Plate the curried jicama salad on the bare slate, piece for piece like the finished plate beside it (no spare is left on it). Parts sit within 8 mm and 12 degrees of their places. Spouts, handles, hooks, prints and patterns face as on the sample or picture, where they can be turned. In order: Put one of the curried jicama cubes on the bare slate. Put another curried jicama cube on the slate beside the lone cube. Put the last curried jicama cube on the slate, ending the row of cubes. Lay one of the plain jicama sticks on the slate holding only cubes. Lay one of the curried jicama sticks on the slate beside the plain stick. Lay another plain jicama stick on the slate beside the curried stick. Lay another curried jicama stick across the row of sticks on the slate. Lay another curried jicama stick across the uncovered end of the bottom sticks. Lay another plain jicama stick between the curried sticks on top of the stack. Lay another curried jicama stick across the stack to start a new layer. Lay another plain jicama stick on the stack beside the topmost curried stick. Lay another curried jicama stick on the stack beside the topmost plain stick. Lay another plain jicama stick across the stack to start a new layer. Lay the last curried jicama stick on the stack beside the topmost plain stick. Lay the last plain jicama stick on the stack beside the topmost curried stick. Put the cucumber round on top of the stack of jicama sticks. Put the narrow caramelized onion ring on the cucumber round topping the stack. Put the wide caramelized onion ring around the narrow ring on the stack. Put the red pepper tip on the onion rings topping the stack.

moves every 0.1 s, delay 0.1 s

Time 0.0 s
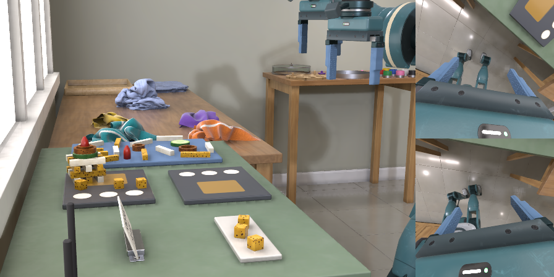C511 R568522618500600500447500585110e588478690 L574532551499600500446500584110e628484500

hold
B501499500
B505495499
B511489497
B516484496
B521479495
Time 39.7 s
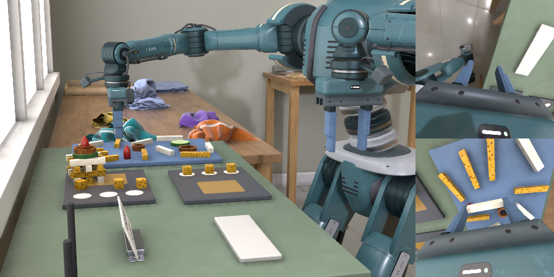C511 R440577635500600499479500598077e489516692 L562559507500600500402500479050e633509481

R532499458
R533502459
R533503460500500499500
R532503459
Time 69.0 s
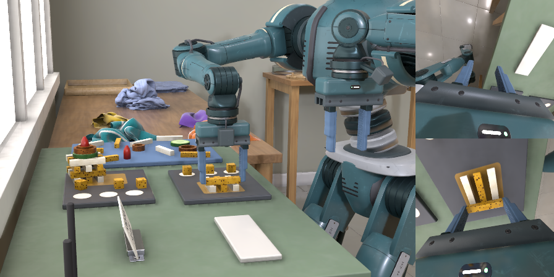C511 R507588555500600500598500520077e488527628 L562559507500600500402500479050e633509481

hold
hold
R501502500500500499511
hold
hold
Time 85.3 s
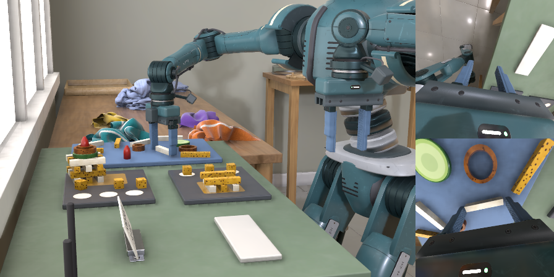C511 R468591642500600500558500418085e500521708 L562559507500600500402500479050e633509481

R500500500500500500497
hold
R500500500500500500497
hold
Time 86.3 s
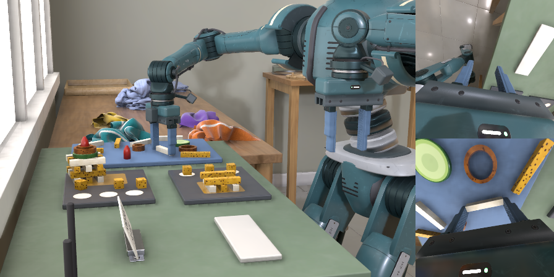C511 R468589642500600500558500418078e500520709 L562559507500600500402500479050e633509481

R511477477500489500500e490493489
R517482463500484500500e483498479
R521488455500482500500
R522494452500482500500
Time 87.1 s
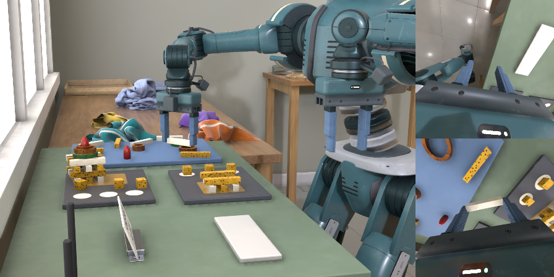C511 R482579610500600500587500451077e485521682 L562559507500600500402500479050e633509481

R523498452499482500500e488500452
R522499452500482500500
R522499453500483500500
R522499452499482500500
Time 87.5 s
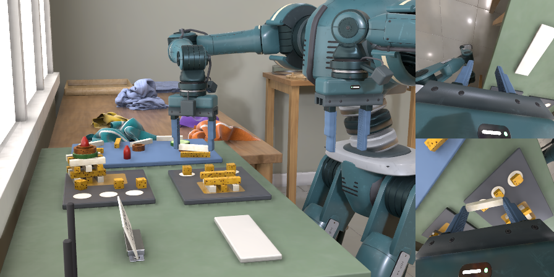C511 R492579589500600501597500476077e481521661 L562559507500600500402500479050e633509481

R522499452499482500500
R521501454499482500500
R520504459499482500500
R515508469499484500500
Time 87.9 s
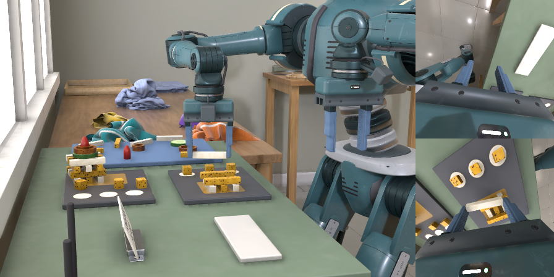C511 R502579569500600500600500503077e483522640 L562559507500600500402500479050e633509481

R509510480499487500500
R505509490500491500500
R502506496500496500500
R500503499
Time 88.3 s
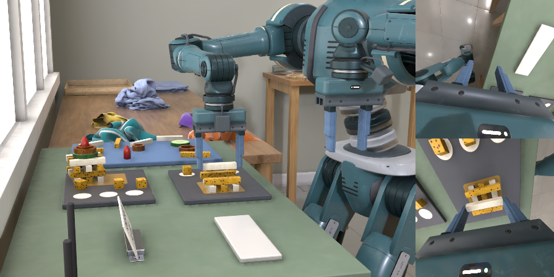C511 R505582561500600501598500520077e485524634 L562559507500600500402500479050e633509481

hold
hold
hold
R500509500
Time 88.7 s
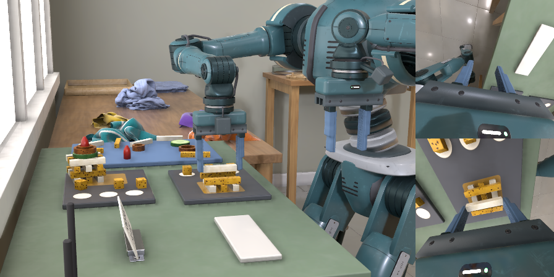C511 R505583561500600500598500520077e485524634 L562559507500600500402500479050e633509481

R500516499500499500500
R500514499
R500507500
hold
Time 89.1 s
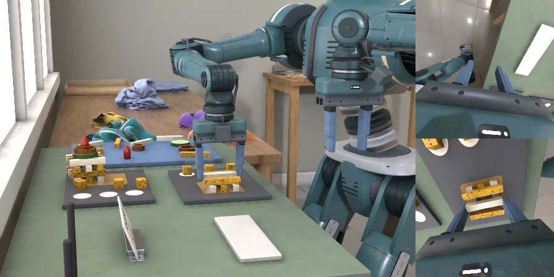C511 R505588561500600500598500521077e486527633 L562559507500600500402500479050e633509481

R500501500
hold
hold
R500500500500500500515
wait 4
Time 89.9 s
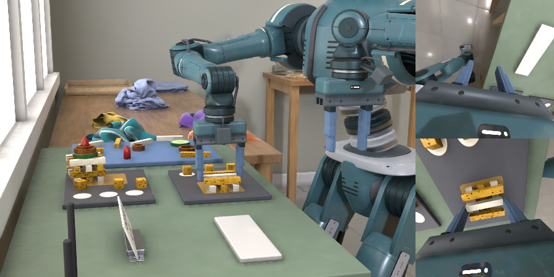C511 R505588561500600500598500521077e486527633 L562559507500600500402500479050e633509481

hold
hold
hold
R500495501
R498485502
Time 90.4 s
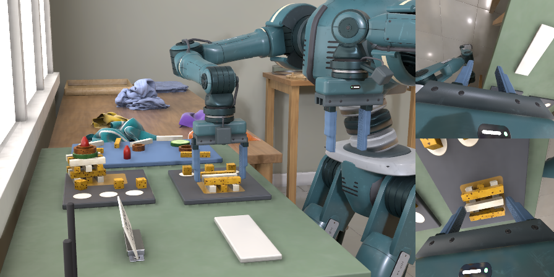C511 R505588561500600500598500521092e486526634 L562559507500600500402500479050e633509481

R490479508
R479481519500501500500
R469487528
R463492533500502500500
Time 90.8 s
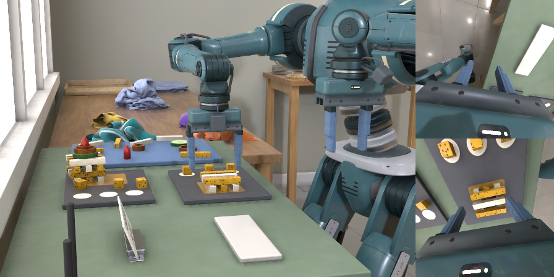C511 R499580566500600500598500520092e483522642 L562559507500600500402500479050e633509481

R462497534
R462500534500501500500
R462501534500501500500
R462501534500502500500
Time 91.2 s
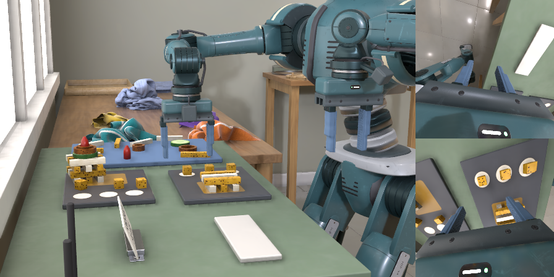C511 R483579581500600500598500518092e481521659 L562559507500600500402500479050e633509481

R462500533
R462500533500502501500
R461501534e503494525
R461501534500502500500
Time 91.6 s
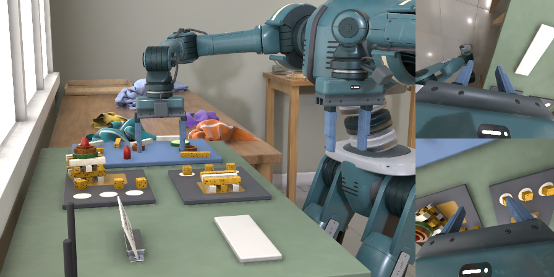C511 R466579596500600499599500516092e482520671 L562559507500600500402500479050e633509481

R461500534
R462500533500501500500
R462501533500501501500
R462501534500502501500
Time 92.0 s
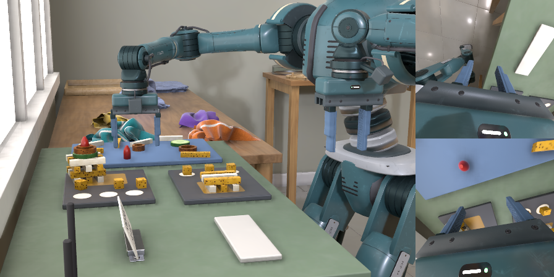C511 R450579611501600499599499514092e484519679 L562559507500600500402500479050e633509481

R462501534
R461500534500502500500
R461501534
R462502533501502501500
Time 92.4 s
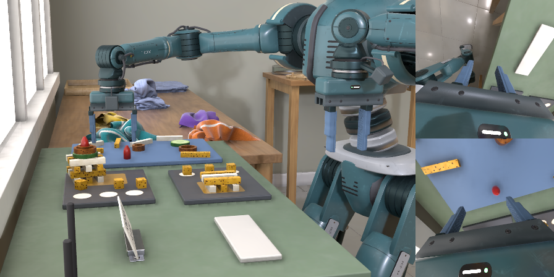C511 R433580626501600499599499511092e484519681 L562559507500600500402500479050e633509481

R464505532
R467508529500501501500
R474510522500501501500
R484512513
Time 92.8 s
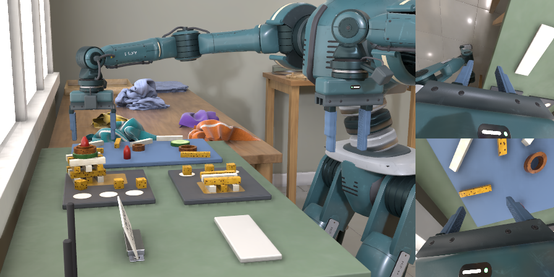C511 R418582639500600500600500509092e483520676 L562559507500600500402500479050e633509481

R492510506500501500500
R497506502
R499503501
hold
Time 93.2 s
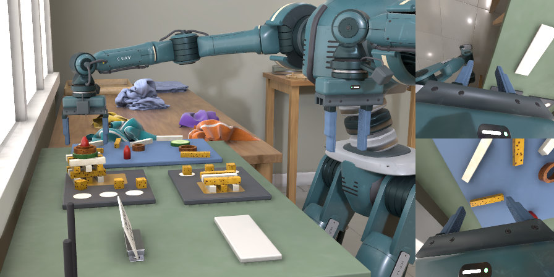C511 R415585641500600499600500508092e483522674 L562559507500600500402500479050e633509481

hold
hold
R502502500
R504505501
R504509501
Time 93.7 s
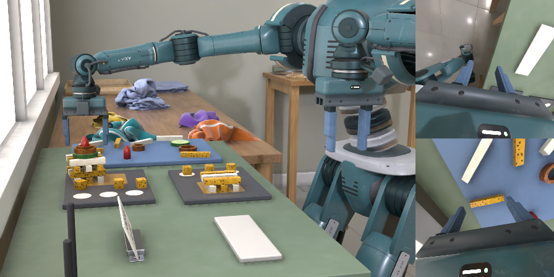C511 R416586642500600500600500508092e483522675 L562559507500600500402500479050e633509481

R502511500
R500510500
R500507500
R500504500
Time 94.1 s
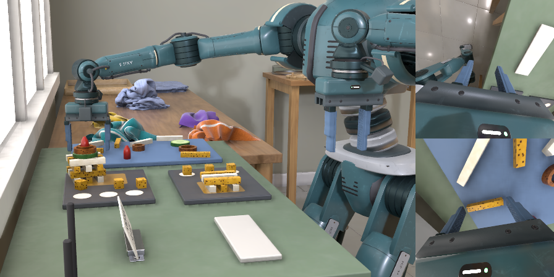C511 R416591642500600500600500508092e483524675 L562559507500600500402500479050e633509481

hold
hold
hold
R500499500501500500497
hold
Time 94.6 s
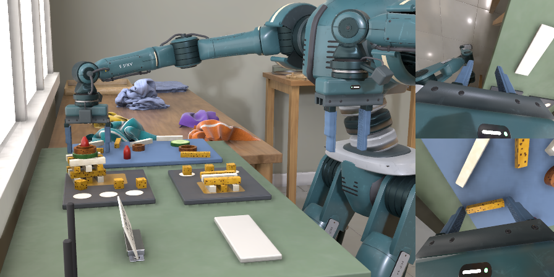C511 R416591642500600500600500508092e483524674 L562559507500600500402500479050e633509481

R500500499500500500497
hold
R500500500500500500497
hold
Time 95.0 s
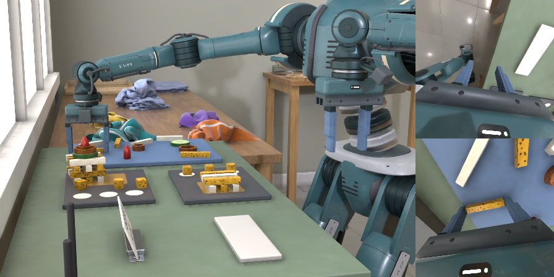C511 R416591642500600500600500508083e483524674 L562559507500600500402500479050e633509481

R500500500500500500497
hold
R500500500500500500497
hold
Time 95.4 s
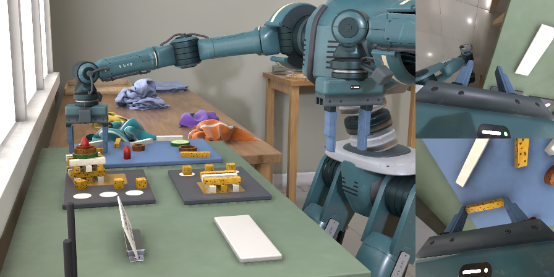C511 R416591642500600500600500508079e483524674 L562559507500600500402500479050e633509481

hold
hold
R500495500500500500497
R500484500
R506476494500504500500
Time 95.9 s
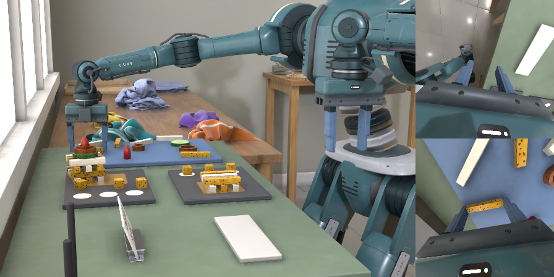C511 R416588642500600500600500508077e483523675 L562559507500600500402500479050e633509481

R517473484500511500500
R528477474500516500500
R535485466500518500500
R538493462500518499500e501495504
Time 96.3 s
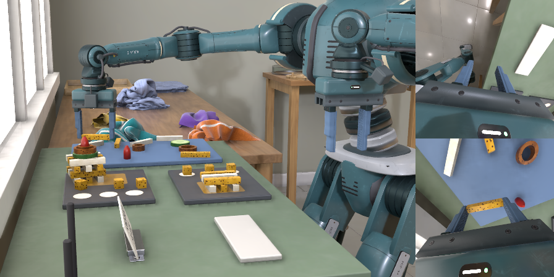C511 R427579632499600500599501488077e484519681 L562559507500600500402500479050e633509481

R540497461500518499500
R540498461500519499500
R541498461500519499500
R540499461500518499500
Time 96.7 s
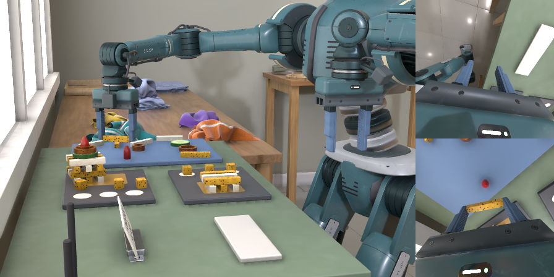C511 R444578615500600500592501461077e484518679 L562559507500600500402500479050e633509481

R540499461500518499500
R540498460500519499500
R540498460500519499500
R540498461500519499500
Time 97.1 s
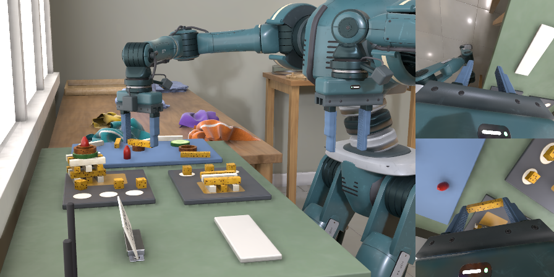C511 R461577597500600500578500438077e482519670 L562559507500600500402500479050e633509481

R540499461500518500500
R540499461500518500500e498500469
R540498461500518499500e499497465
R539498461500518499500e501499463
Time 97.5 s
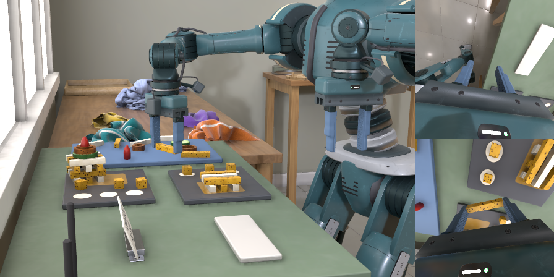C511 R478576581500600500559500419077e481519656 L562559507500600500402500479050e633509481

R540500461500519500500e504503459
R538502463500519500500
R532506468500518499500
R524509476500517499500
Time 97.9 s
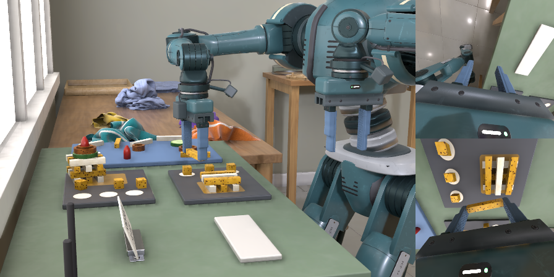C511 R494577565500600500535500406077e483521639 L562559507500600500402500479050e633509481

R515510485500514500500
R508509493500509500500
R503506497500504500500
R500503499
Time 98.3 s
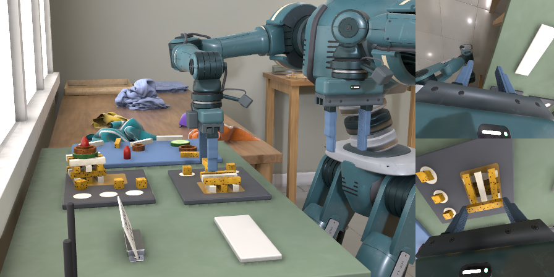C511 R499581560500600500521500402077e485523634 L562559507500600500402500479050e633509481

R500501500
hold
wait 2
R500505501
R500510501
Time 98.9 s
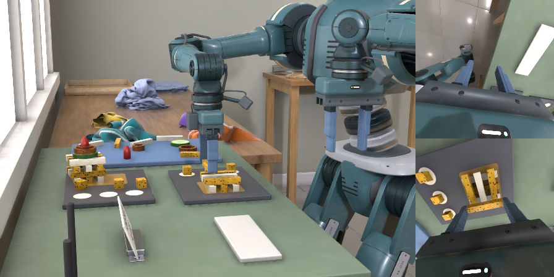C511 R499581560500600500521500402077e485524635 L562559507500600500402500479050e633509481

R500510501
R500506500
hold
R500501500
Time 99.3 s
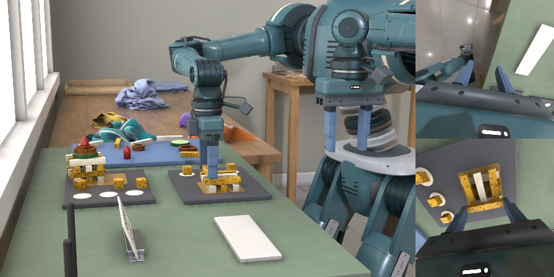C511 R499585561500600500521500402077e485525635 L562559507500600500402500479050e633509481

hold
hold
R500501500499500500515
hold
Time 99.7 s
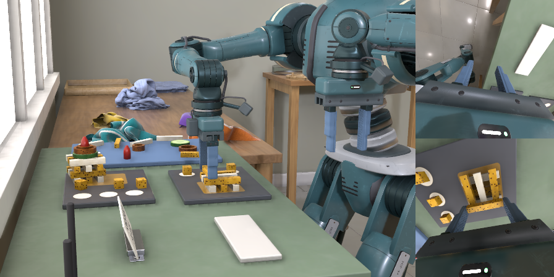C511 R499585561500600500521500402078e485525635 L562559507500600500402500479050e633509481

hold
hold
R499494501
R499484502
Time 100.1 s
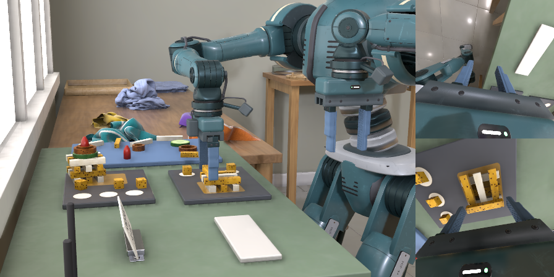C511 R499585561500600500521500402092e485525635 L562559507500600500402500479050e633509481

R495479511500502500500
R488482527501506500500
R482488541500510500500
R478495548500511500500
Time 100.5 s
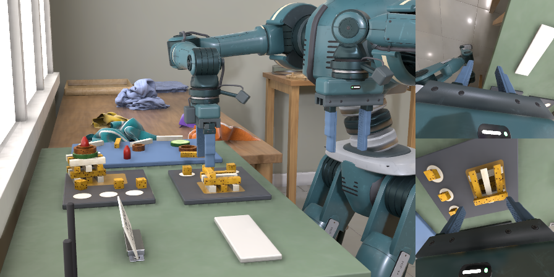C511 R495577569500600500515500401092e482521646 L562559507500600500402500479050e633509481

R477499551500511500500
R477501551501512499500
R477502551501512499500
R477503550500511500500
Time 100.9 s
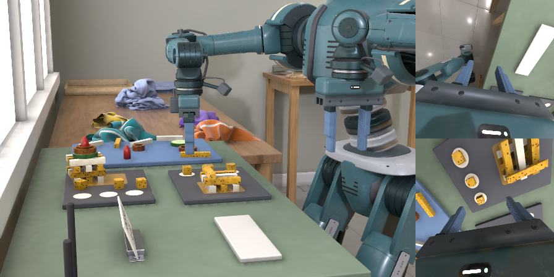C511 R485577591500600500498500400092e482521669 L562559507500600500402500479050e633509481

R478503550500511500500
R477502551501511500500
R477502551501511500500
R477502551501511500500e519494543
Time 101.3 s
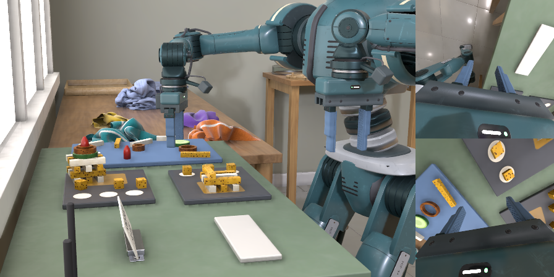C511 R476578613500600500481500402092e488520690 L562559507500600500402500479050e633509481

R477502551500511500500e520492538
R477502550500511500500
R477503551500511500500
R476502551501511501500
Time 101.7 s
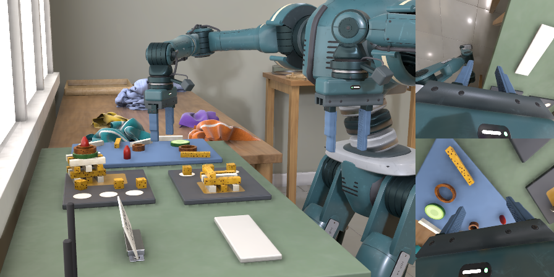C511 R466579635500600499465500406092e497518706 L562559507500600500402500479050e633509481

R477503550501511501500
R477504550500511500500
R478506548500511500500
R481508541500511500500
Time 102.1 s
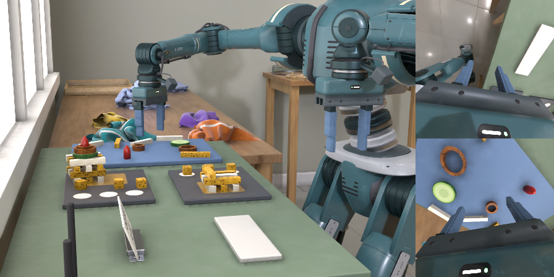C511 R456580657500600499450500413092e506517715 L562559507500600500402500479050e633509481

R486510531500510500500
R491511520501509500500
R495510510501506500500
R498506503
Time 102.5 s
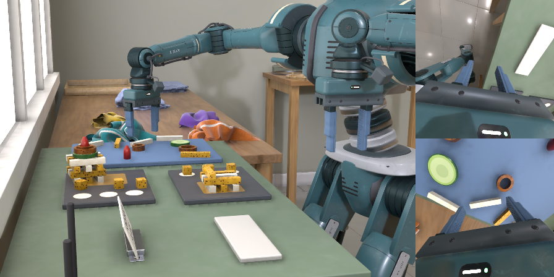C511 R451585669500600500438500421092e508517716 L562559507500600500402500479050e633509481

R499503500
R500501500
hold
hold
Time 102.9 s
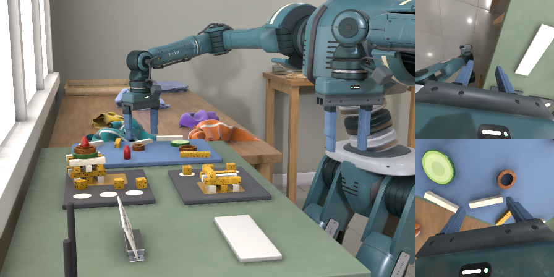C511 R450586669500600500438500422092e508517716 L562559507500600500402500479050e633509481

hold
R499508499500501500500
R497515499
R498514499500501500500
R499508500
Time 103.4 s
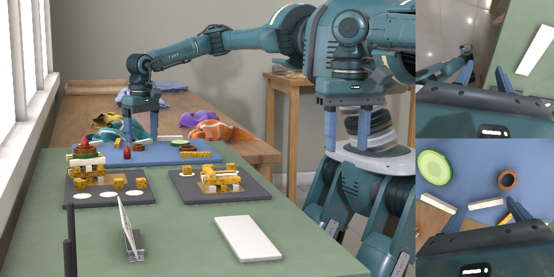C511 R450590669500600500437500422092e506518715 L562559507500600500402500479050e633509481

R500504500
hold
hold
hold
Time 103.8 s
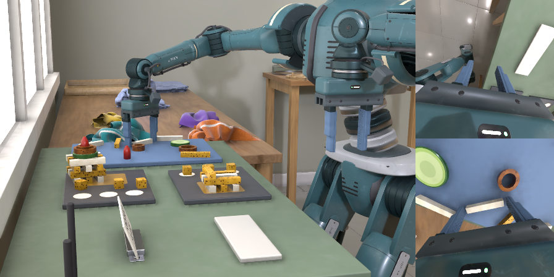C511 R449591669500600500437500423092e506519715 L562559507500600500402500479050e633509481

R500499500500500500497
hold
R500500500
R500500500500500500497
hold
